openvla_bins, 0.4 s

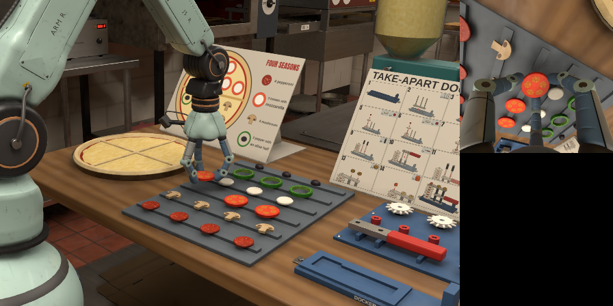R -57 47 1221, -3 94 34, 65 -24 72, 44, tips 0 -31 146, 25 14 146, -26 14 146. Base. Camera 500, 3 -94 -33

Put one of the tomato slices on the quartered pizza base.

97 104 178 127 158 140 51 128 128 128 128 128 128 128 128 128 128 128 128
